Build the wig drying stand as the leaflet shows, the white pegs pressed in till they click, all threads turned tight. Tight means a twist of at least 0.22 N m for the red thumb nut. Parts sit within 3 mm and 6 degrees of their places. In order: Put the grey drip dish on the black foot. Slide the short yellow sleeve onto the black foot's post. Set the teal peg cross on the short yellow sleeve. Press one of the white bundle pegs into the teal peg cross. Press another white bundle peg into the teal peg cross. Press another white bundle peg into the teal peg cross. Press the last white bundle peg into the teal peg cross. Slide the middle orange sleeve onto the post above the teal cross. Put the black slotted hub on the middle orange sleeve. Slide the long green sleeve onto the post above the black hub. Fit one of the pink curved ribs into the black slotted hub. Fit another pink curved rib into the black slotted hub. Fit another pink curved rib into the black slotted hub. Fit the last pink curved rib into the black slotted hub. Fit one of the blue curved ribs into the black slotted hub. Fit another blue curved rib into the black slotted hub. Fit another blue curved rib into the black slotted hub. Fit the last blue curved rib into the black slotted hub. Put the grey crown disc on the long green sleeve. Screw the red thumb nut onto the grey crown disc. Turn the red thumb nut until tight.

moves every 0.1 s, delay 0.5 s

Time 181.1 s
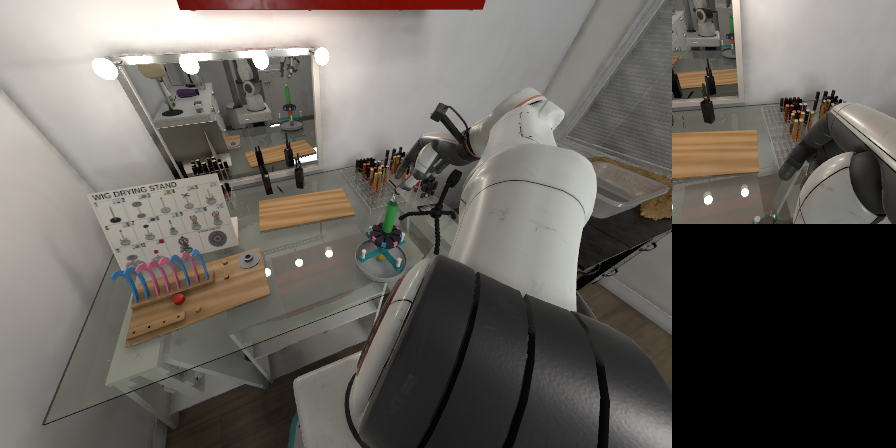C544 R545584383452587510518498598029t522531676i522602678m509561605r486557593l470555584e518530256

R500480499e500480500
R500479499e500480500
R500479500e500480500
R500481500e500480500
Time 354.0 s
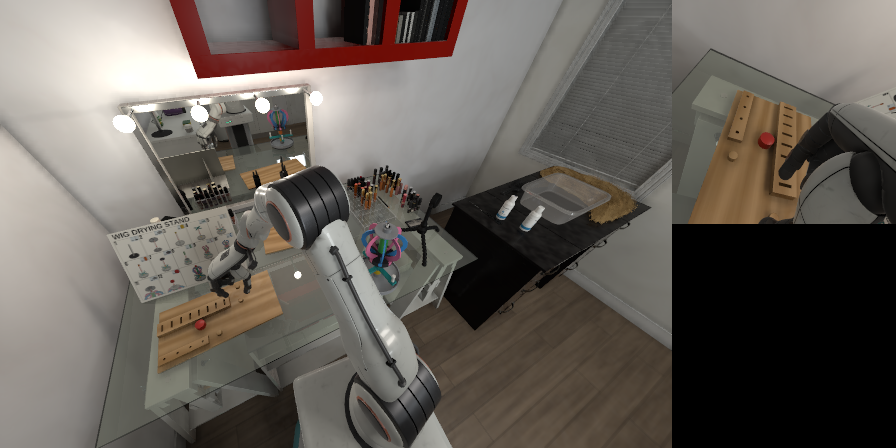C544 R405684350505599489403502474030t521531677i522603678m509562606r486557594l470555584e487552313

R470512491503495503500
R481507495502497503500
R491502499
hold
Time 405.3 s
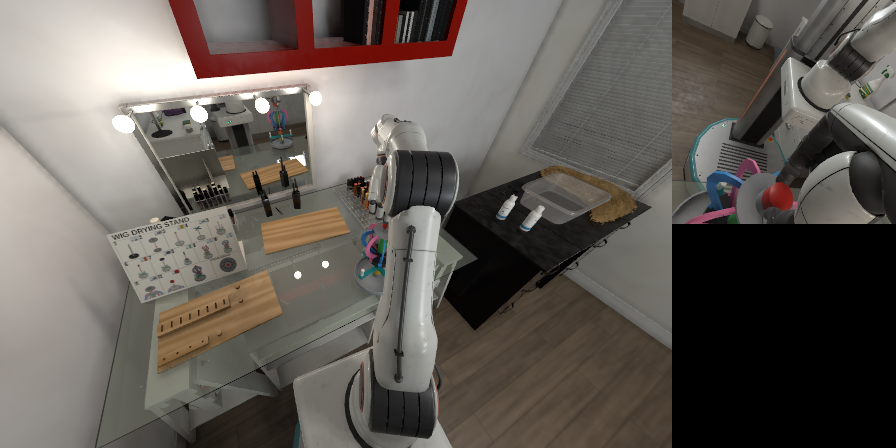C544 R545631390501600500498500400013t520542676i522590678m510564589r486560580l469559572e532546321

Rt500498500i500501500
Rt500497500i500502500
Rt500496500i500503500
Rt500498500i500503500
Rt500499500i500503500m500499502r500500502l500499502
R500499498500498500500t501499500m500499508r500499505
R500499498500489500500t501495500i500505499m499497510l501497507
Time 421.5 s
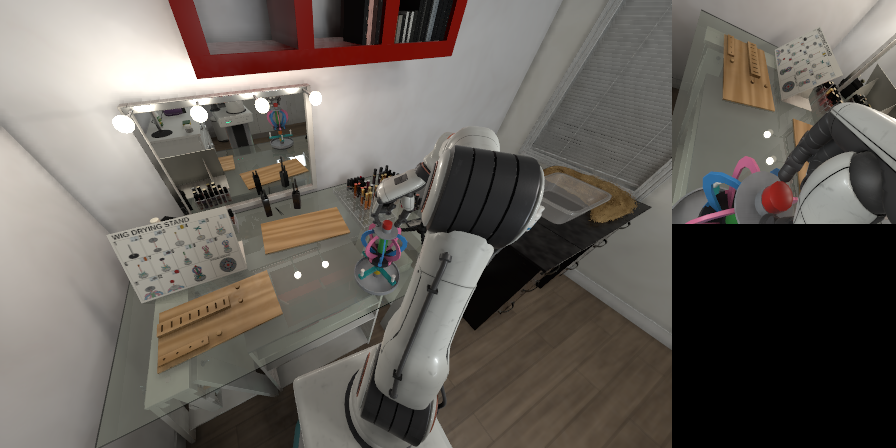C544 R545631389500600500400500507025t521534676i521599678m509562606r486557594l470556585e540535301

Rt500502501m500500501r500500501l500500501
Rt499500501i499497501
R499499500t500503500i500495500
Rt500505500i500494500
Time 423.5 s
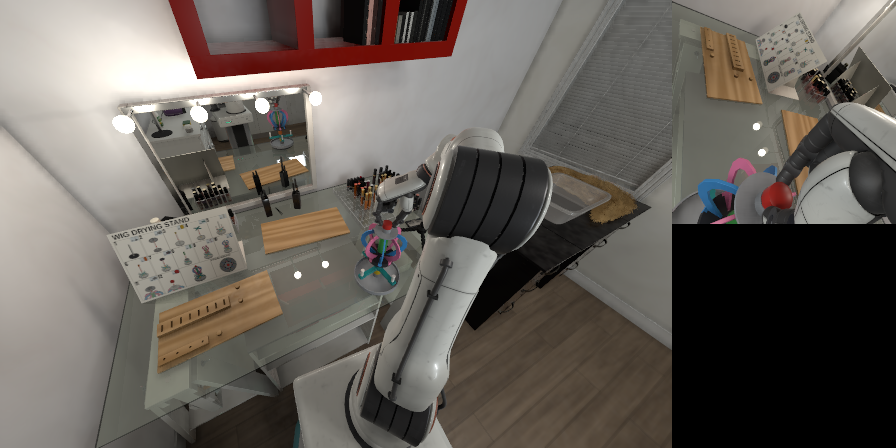C544 R545631390500600500404500529012t521543676i521590678m509562594r486558583l470558575e539533295

R500501499501531499500m500501499r499502499l500500499
R500501499502530499500
R500501499502529500500
R500501499501527500500
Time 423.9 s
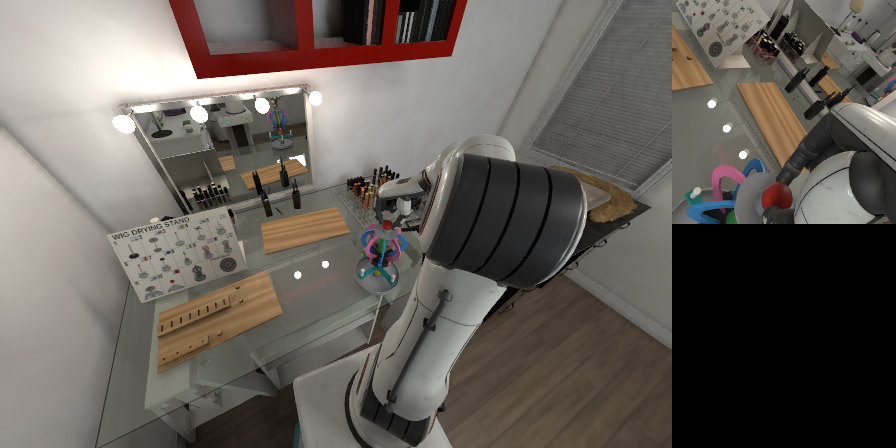C544 R545631390499600499427500568012t521543676i521590678m510563590r486560580l469559573e533530283

R500501499500524499500
R500501499500521499500
R500501499501520499500
R500501499501518499500
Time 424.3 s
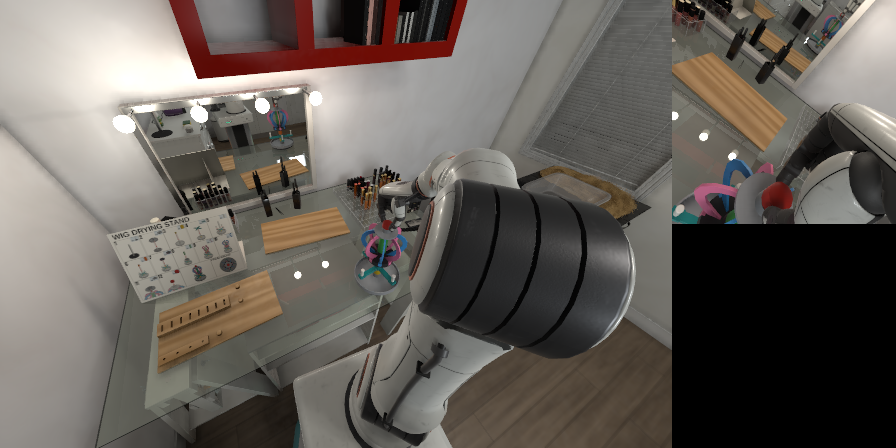C544 R545631390499600500465500594013t521543676i521591678m510564589r485561579l469559572e528529271

R500501500500516499500
R501500500500511499500
hold
hold
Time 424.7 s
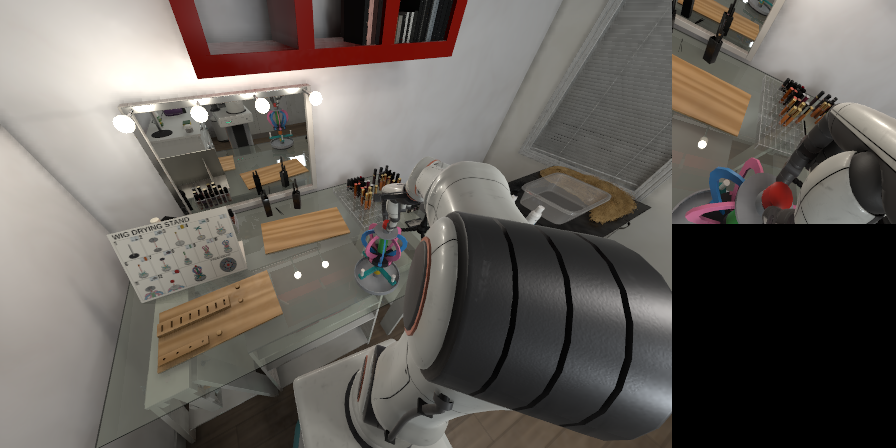C544 R545631390499600500498500600013t521543676i521591678m510564589r485561579l469559572e525529263

R501501499500505500500
R501501499500510500500t504521494i504478493m500500501l501500501
R501501499500514500500t504524493i504476492
R500501500499517500500t504525492i504475491l501500500
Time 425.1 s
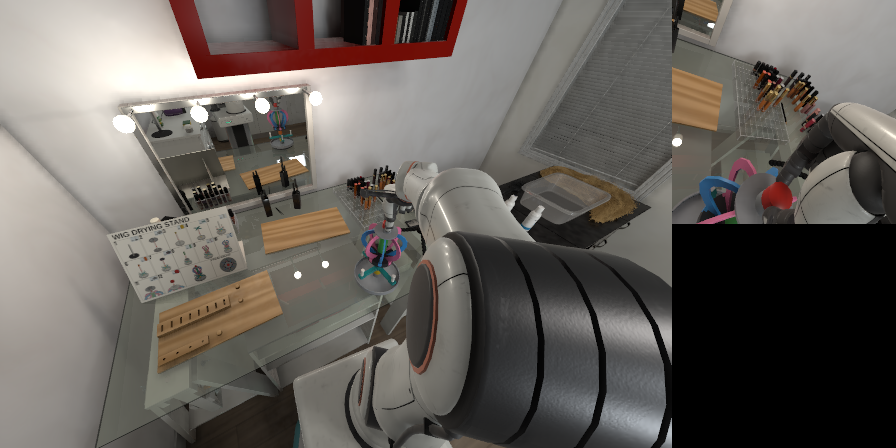C544 R545631390500600500514499599013t520543676i521590678m510564589r485561579l469559572e525529261

R500501500500517500500
R501500500500515500500
R501500500500510500500t505525492i503475492
hold
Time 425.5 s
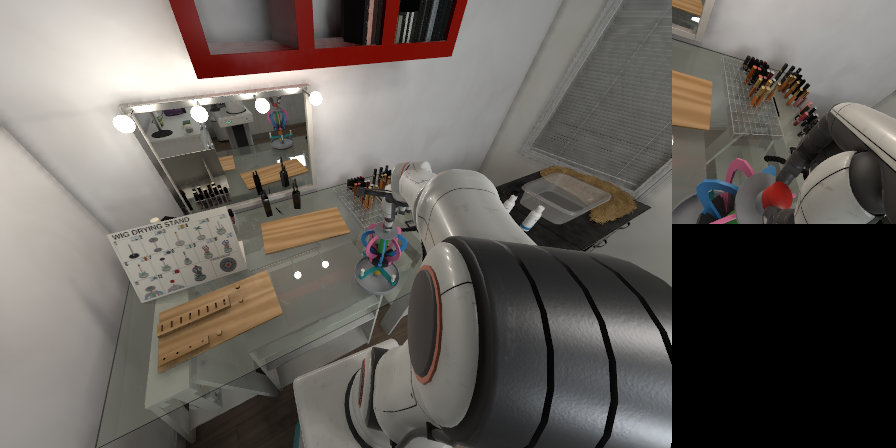C544 R545631390500600501527499596012t521544676i522590678m510564589r485561580l469559572e526529260

hold
hold
R501501499500504499500
R501501499500508500500
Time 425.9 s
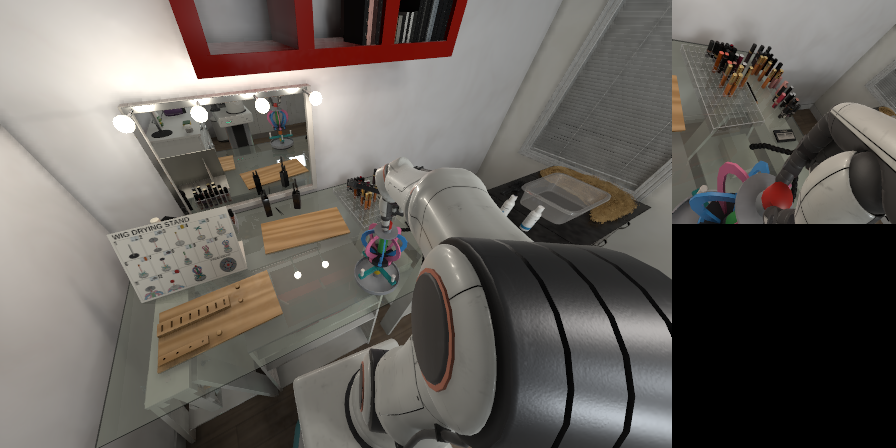C544 R545631390500600501547500588012t520543676i522590678m510564589r485561580l469559572e527529261

R501501500500512500500
R501501500500515500500
R501500500500516500500
R501500500500516500500
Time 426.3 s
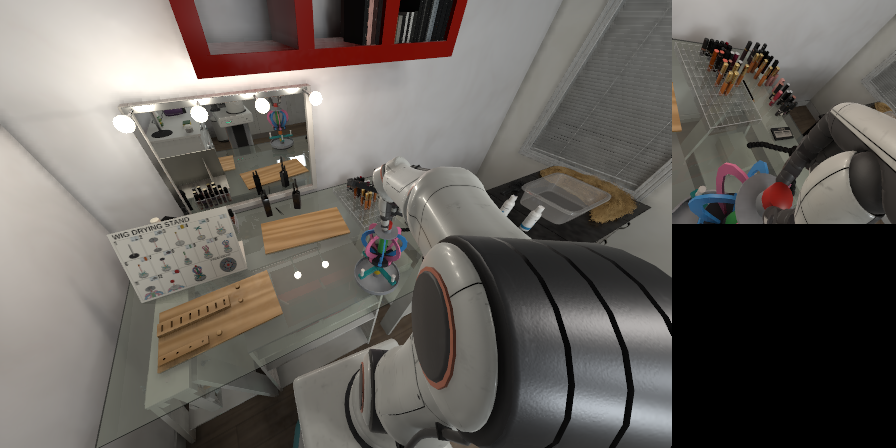C544 R545631390500600501549499587012t520544676i521590678m510564589r485561580l469559572e527529262

R501500500500513500500
R501500500500510500500
Rt506525492i504476492m500500499
hold
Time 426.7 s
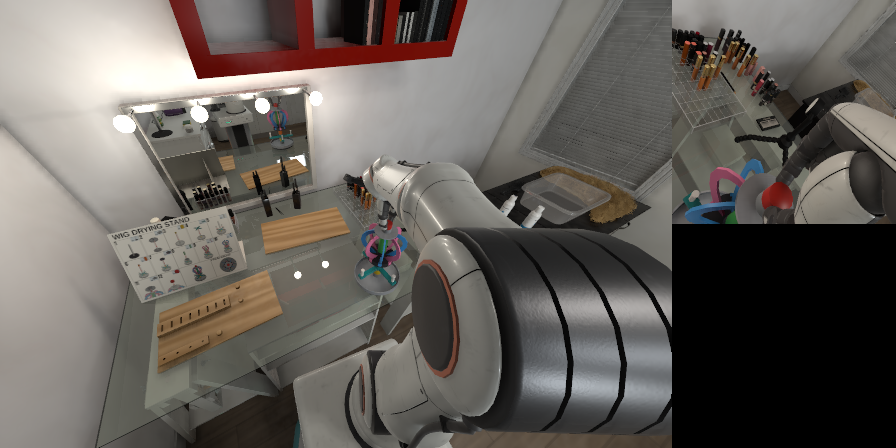C544 R545631390500600501566500575012t520543676i522590678m510564589r485561579l469559572e527529264

hold
R500500500499505500500
R500501500499511500500
R501501500500517500500
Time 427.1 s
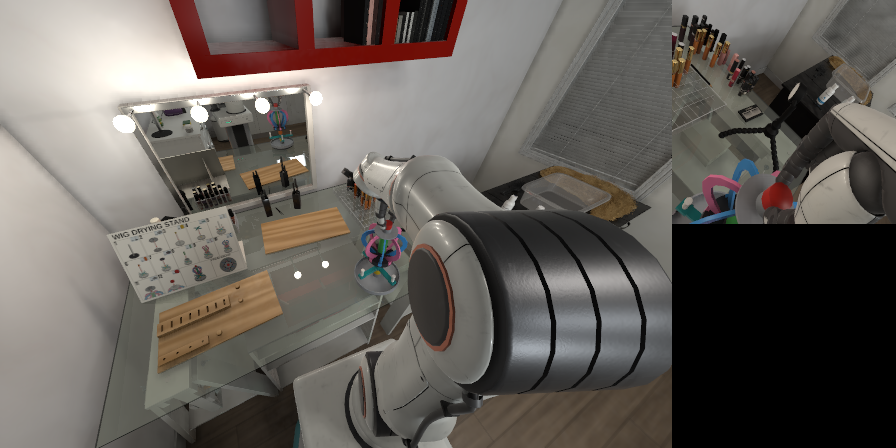C544 R545631390500600501576499565012t520543676i522589678m510564589r485561579l469559572e527529267

R501501499500520500500
R500501500500518500500
R500501500500513500500
R501501499499507500500t508525492
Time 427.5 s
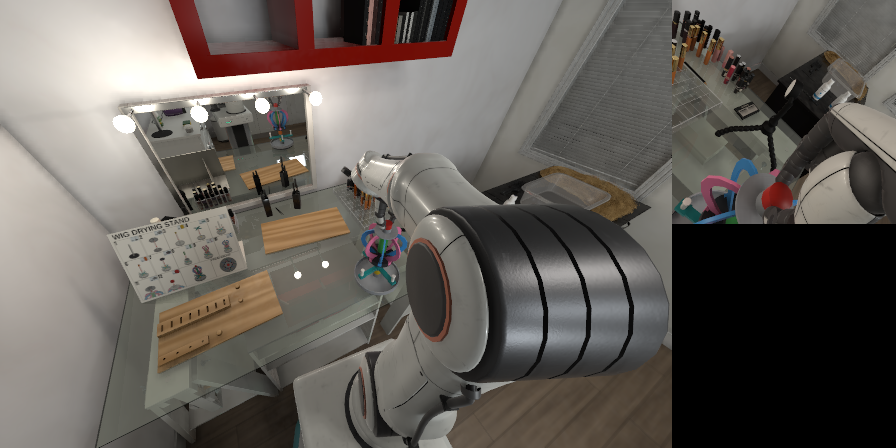C544 R545631390500600500581500559012t520543676i522589678m510564588r485561579l469559572e527529270

hold
hold
R500501499500507500500
R500501499500514500500
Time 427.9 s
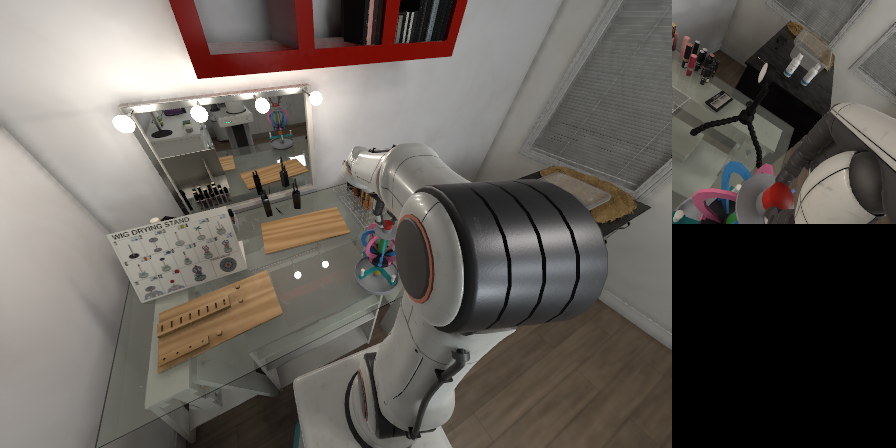C544 R545631390500600501593499537012t519543676i522590678m510564588r485561579l469559572e527529276

R500501500500517501500
R501501500500516501500
R500501499500510500500
R500501499t510526492
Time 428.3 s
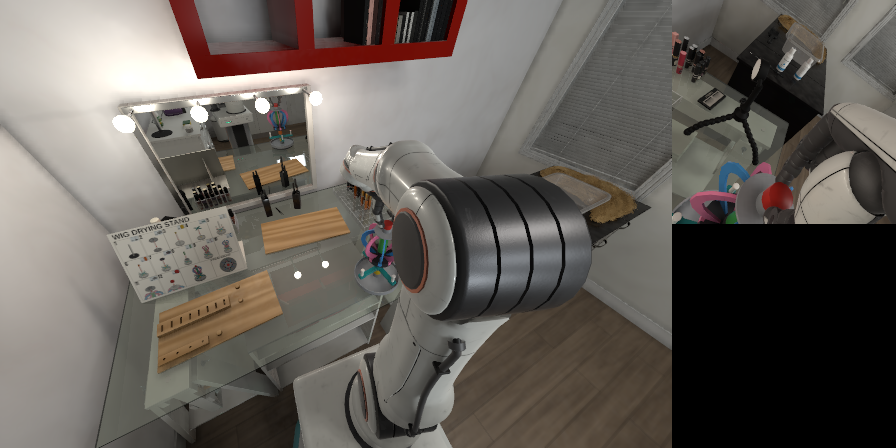C544 R545631390501600500595499531012t520543676i522590678m510564588r485561579l469559572e526529278

hold
hold
R500501499499505501500
R500501499499511501500
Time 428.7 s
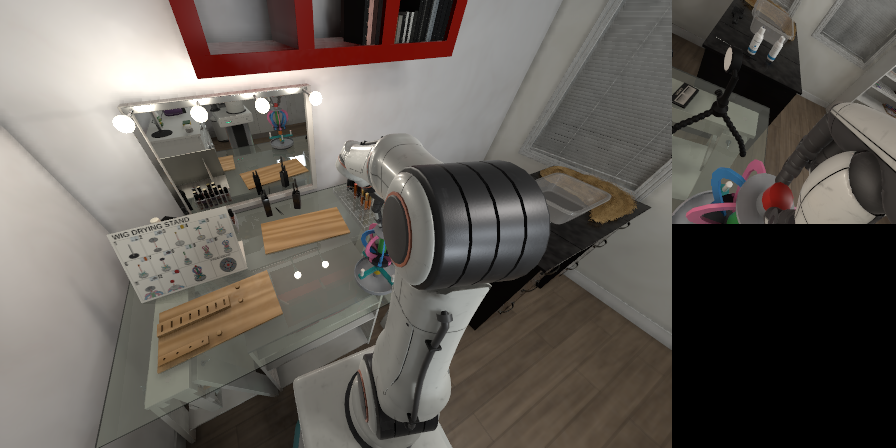C544 R545631390501600501599499511012t519543676i522589678m510564588r485561579l469559572e525530284

R500501499500517500500
R500501499500520500500
R500501500500518501500
R500501500500514501500t511526492i503477492
R500501499499508501500
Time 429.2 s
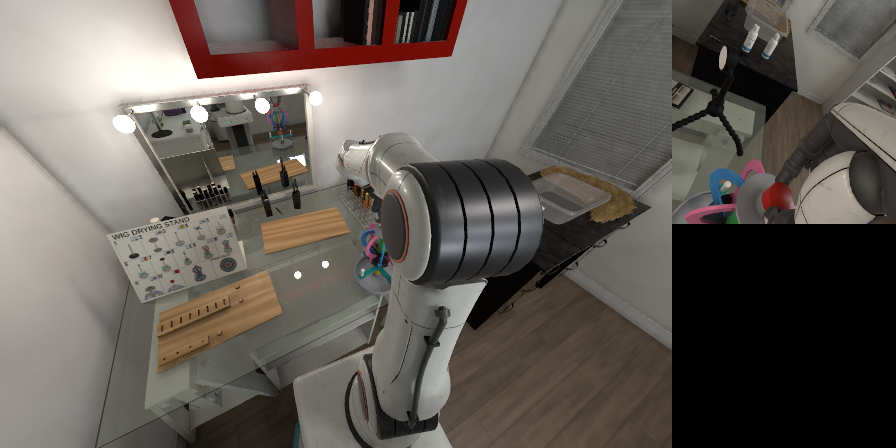C544 R545631390500600500600500506012t520543676i522589678m510564588r485561579l469559572e525530287

hold
hold
R500500499500501500500t510520495i502483495
Rt503507499i500494499
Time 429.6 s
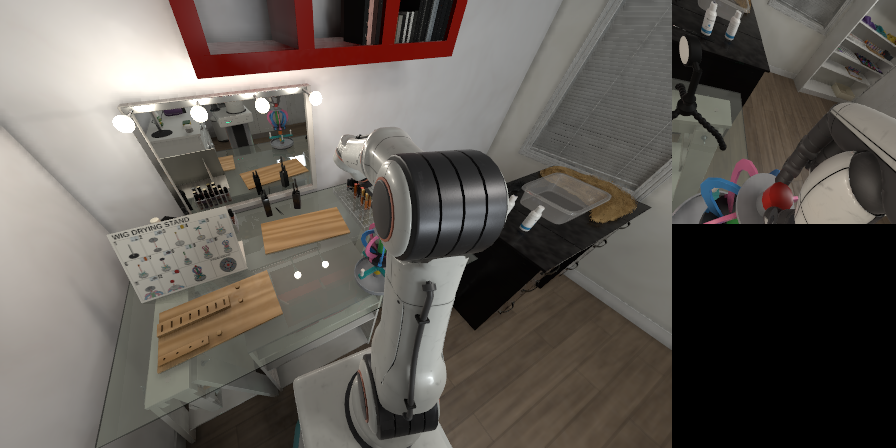C544 R545631390501600501598500481012t519543676i522589678m510564588r485561579l469559572e524532294

R500499499t500499500i500501500l500500501
Rt500499500i500501500l500500501
R500500499t501499500i500502500l501500500
Rt501498500i500502500l501500500
Rt501495500i500505500m500499503r500499502l501499501
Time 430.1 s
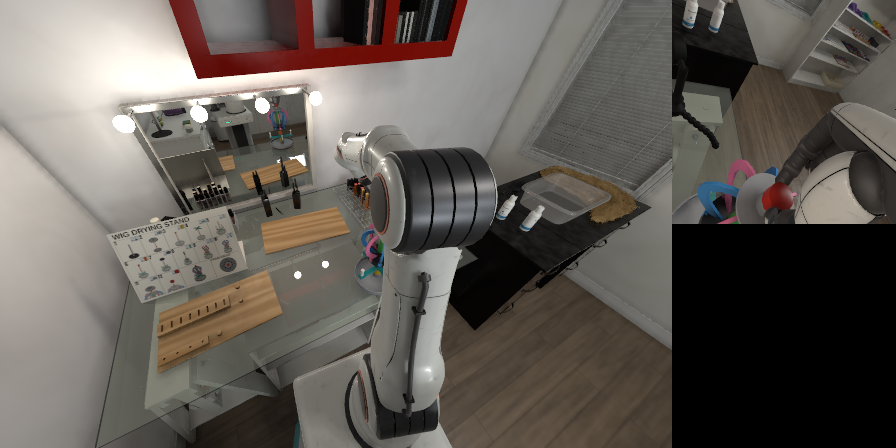C544 R545631390501600500597499477013t519543676i522590678m510564588r485561579l469559572e524533295

Rt502494500m500499508r500500505l500499502
Rt502496500i499503500m499500510r500499506l501497508
Rt502499500m499500509r501495507l501498505
Rm499502505r500497508l502497505
Rm500500503l501498504
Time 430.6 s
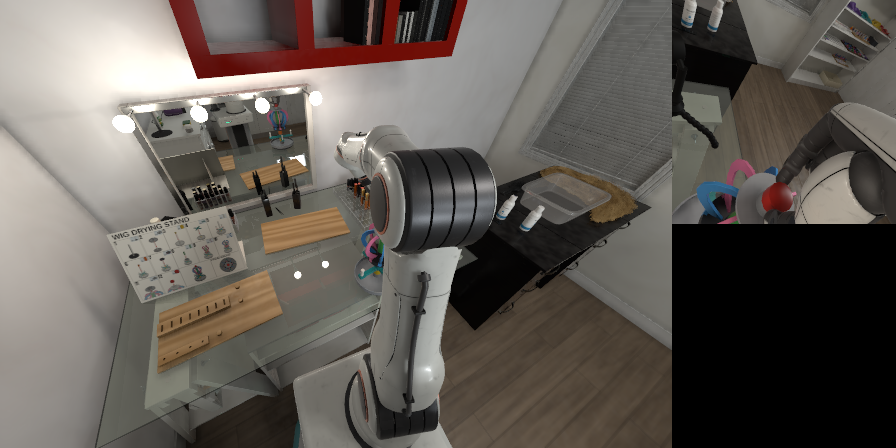C544 R545631390501600500597499476017t519540677i522593678m510564589r485561580l469559572e524533295

Rm500500503r500500503
Rm500500503r500500503l500500503
Rm500500503
Rl501501502
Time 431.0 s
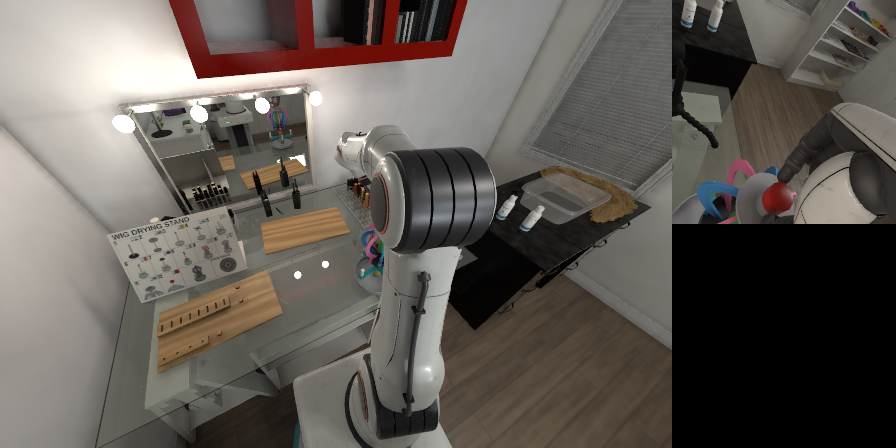C544 R545631390500600500597500476023t521535676i521597678m509563599r486558588l469556579e524533295

R500499499t500498500i500502500m500499502
R500495499t500497500i500503500
R500491498500499500500t500503500i500496500
R501483491501495500500t501510500i500494500m500500501
R501476483502490500500t501511500i500494500
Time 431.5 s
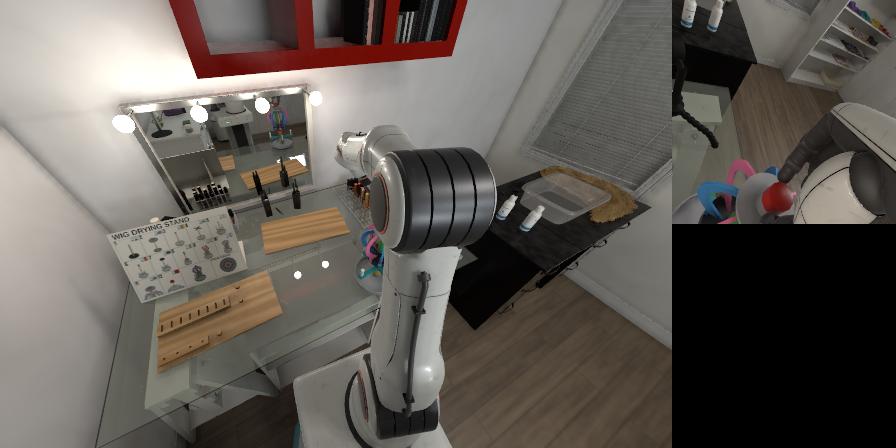C544 R545631390500600500597500476023t521536676i521597678m509563604r486557594l470555584e524533295

R501473475503485500500t500504500i500493499
R501474469503481499500i500497499
R501473466502478499500t500504498i501492498m500500499r500500499l500500499
R502472463500476500500t500502500i500498500m499500500r500500499l500500501
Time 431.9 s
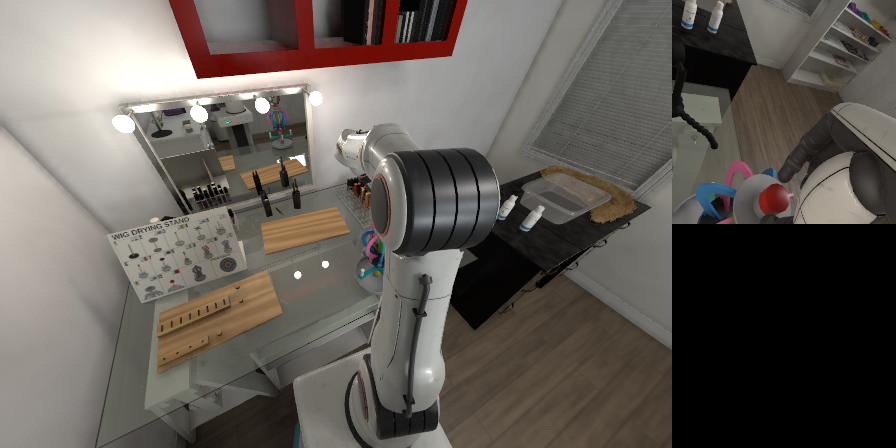C544 R545627388500600500598500479019t521538677i522595679m509562605r486557594l470555584e524532291

R503474462498475501500t500505499i500495499m500500499l500500499
R506483473494473503500t501512497i501488497m500500496r500500496l501501497
R510495488489472506500t500499501i500501501m500500501r500500501l501500500
R513508502491474508500t500504499i500497499m500500499r500500499l501500500
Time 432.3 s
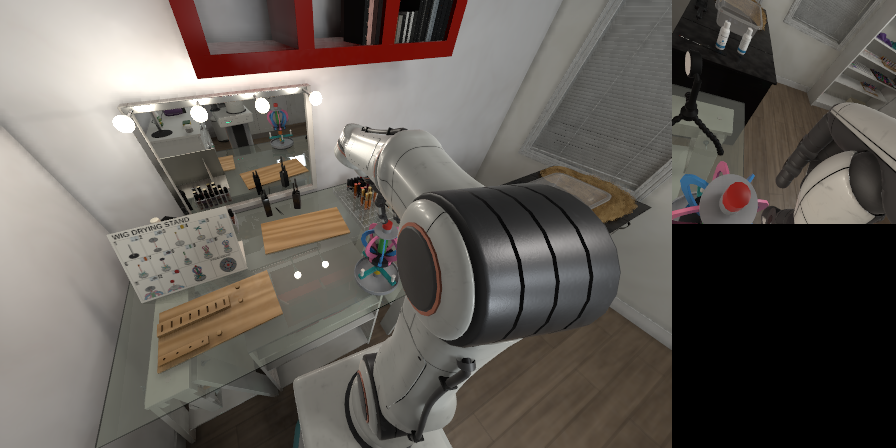C544 R545616377500600505600500508011t522543676i522589677m509562605r486557594l470555584e528529265

R515518510500477508500t499493502i499508502m500500503r500500502l500500502
R515523513506478509500r500500501l500500501
R514523513508480508500
R513521512509484504500
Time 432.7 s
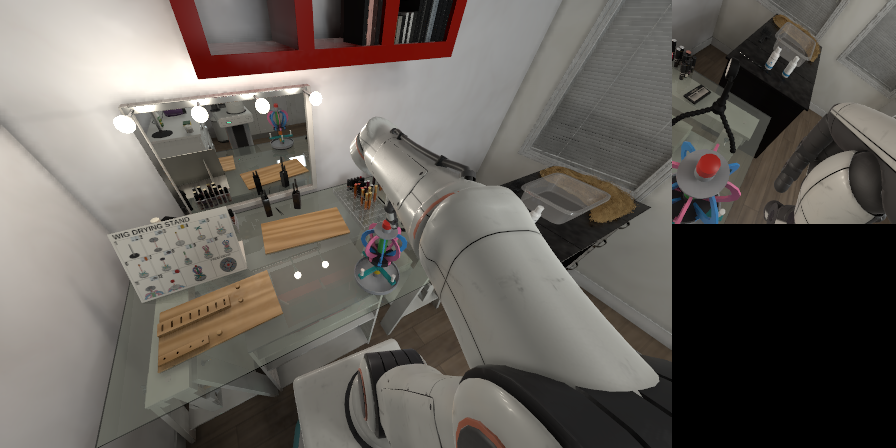C544 R548608365494600495588508547000t522552674i523580676m509562603r486557591l470556582e528532245

R510520510510488501500
R508519509511489500500
R507520509511489500500
R508520510510490501500
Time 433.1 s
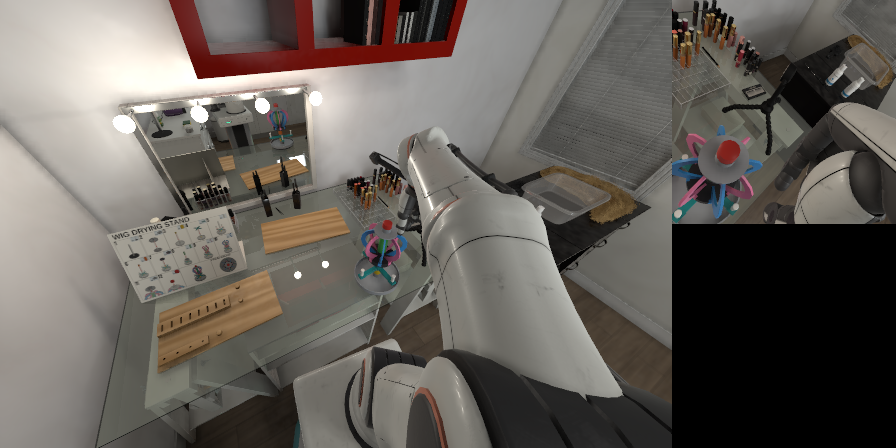C544 R553617370482598494565516575007t521546676i522587678m509562606r486557594l470555584e521532246

R509521513507489501500
R511524516504488502500
R512525519502487502500
R510522517502488502500
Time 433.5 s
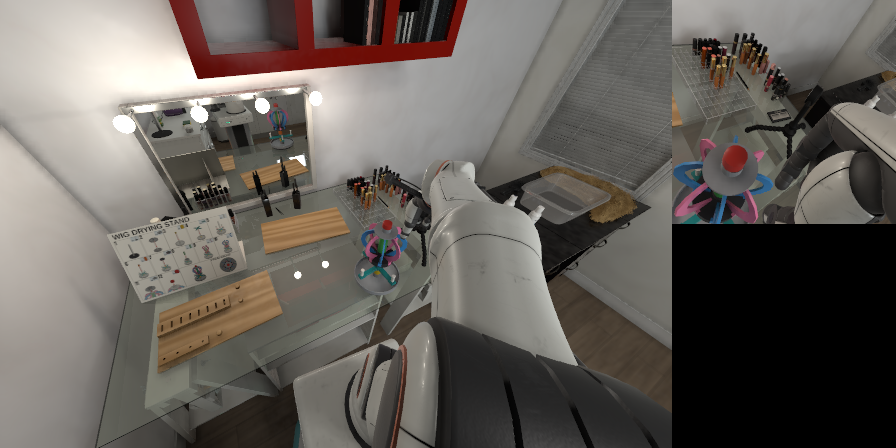C544 R557626375481598505549505587008t521545676i522587678m509562606r486557594l470555584e518532249

R507517514502490502500
R504511508501494502500
hold
hold
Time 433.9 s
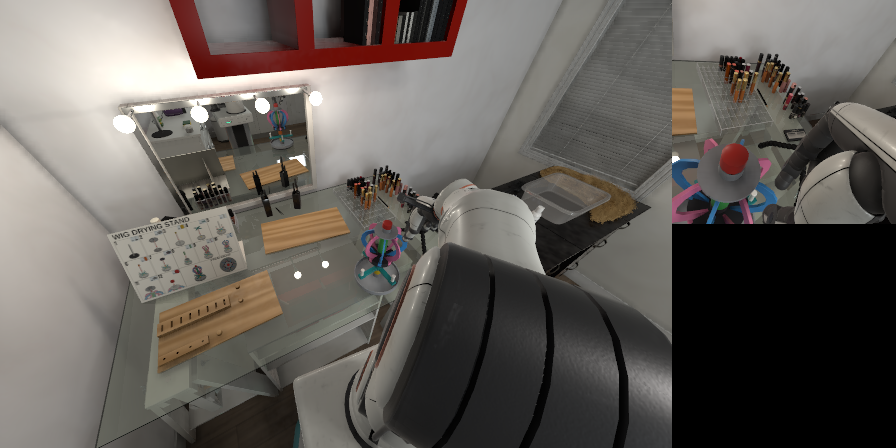C544 R562635381478597507532500595008t521545676i522587678m509562606r486557594l470555584e523529263

hold
hold
hold
hold
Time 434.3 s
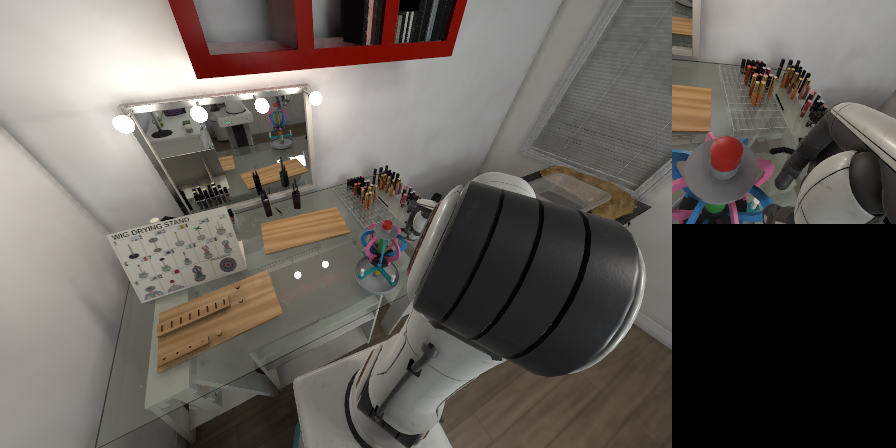C544 R564641385475597505522500598008t521545676i522587678m509562606r486557594l470555584e528529272

R500500501
hold
R499500500
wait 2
R500504499
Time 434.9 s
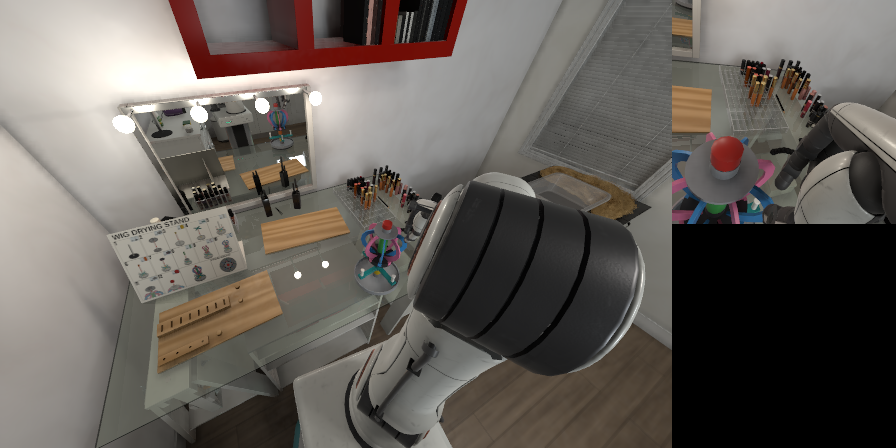C544 R564641385475597506522500597008t521545676i522587678m509562606r486557594l470555584e528529272

R500509499
R501514501
R501516503
R501515503
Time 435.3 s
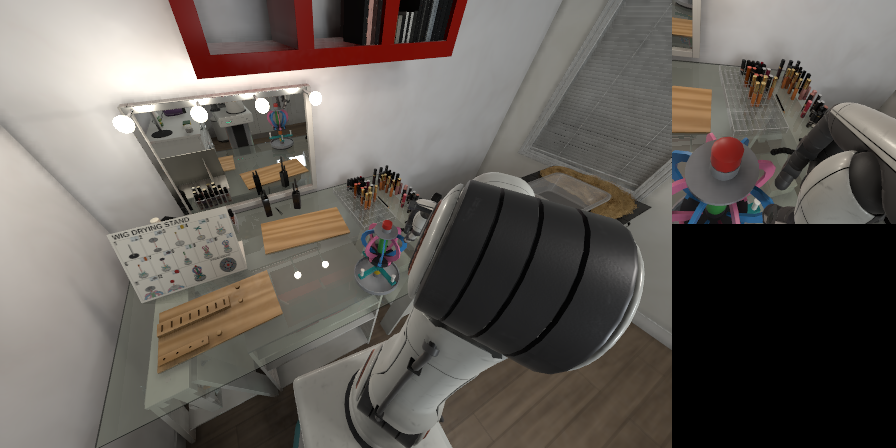C544 R563641385475597506522500597008t521545676i522587678m509562606r486557594l470555584e528529272

R501511503
R500505503
R500502503
R500500502
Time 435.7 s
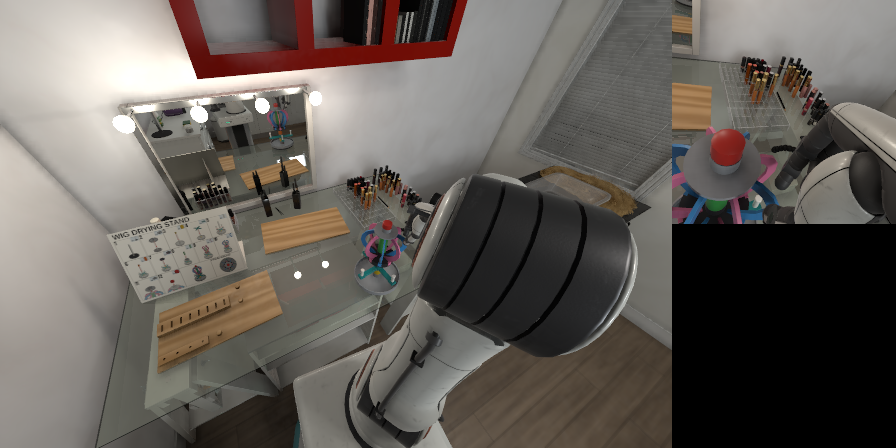C544 R564646386475597506522500597008t521545676i522587678m509562606r486557594l470555584e531529275

R500499501
hold
hold
hold
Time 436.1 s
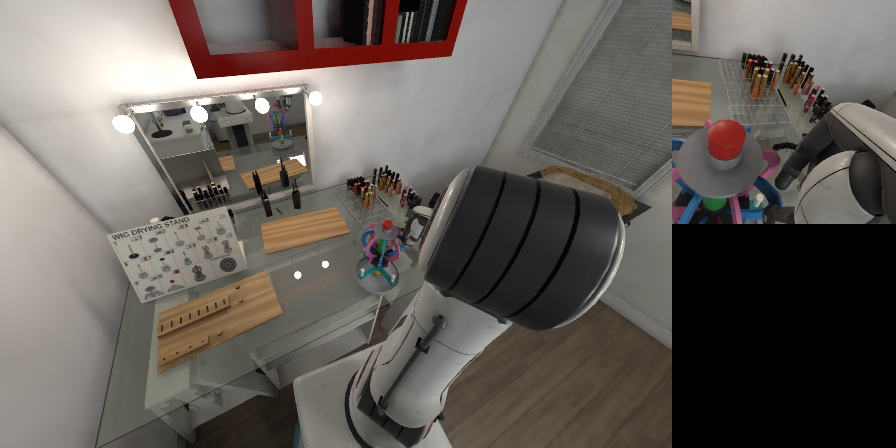C544 R564650387475597506522500597008t521545676i522587678m509562606r486557594l470555584e532529278

hold
R500498498
R500494497
R501489496
R504482496
R507476496t500496500i499504500
R511472497t500491500i499510500
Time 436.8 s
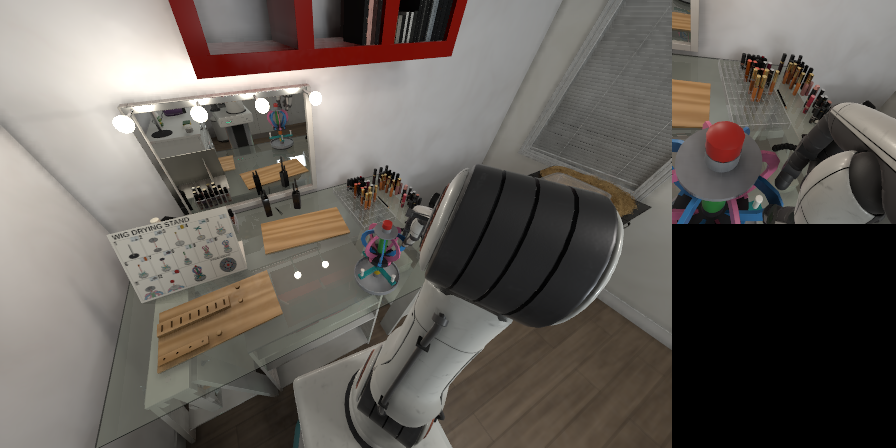C544 R564649388475597506522500597008t521545676i522587678m509562606r486557594l470555584e532529278

R514470497t500486500i499514500
R515472497499500500500t500484500i499516500
R515476496i500511500
R511482497
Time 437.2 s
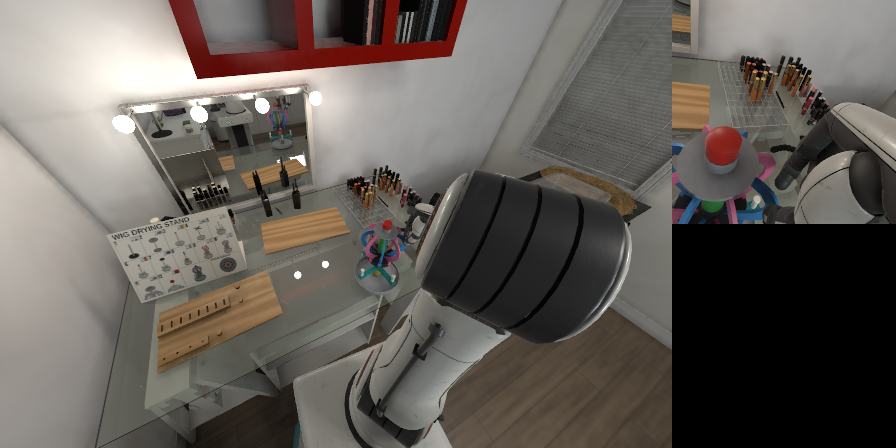C544 R565643386475597506522500597008t521545676i522587678m509562606r486557594l470555584e530529274

R507489499
R503495500
hold
hold
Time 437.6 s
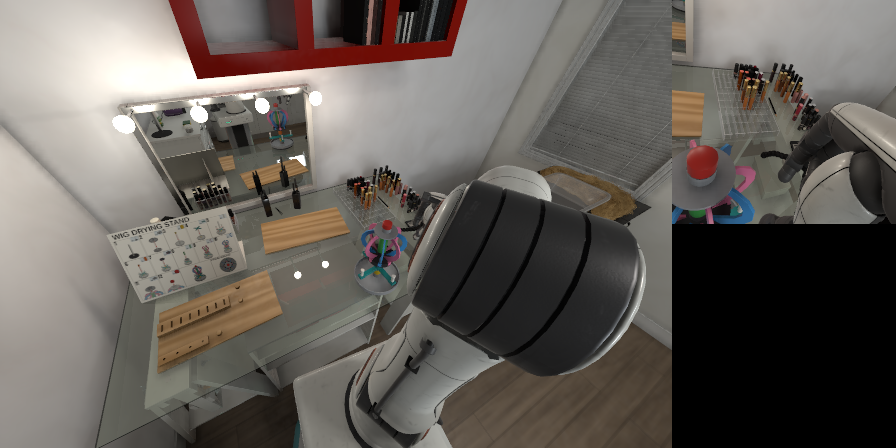C544 R571631385475597506523500597032t521530676i521604678m509562606r486557594l470555584e528529271

hold
hold
hold
hold
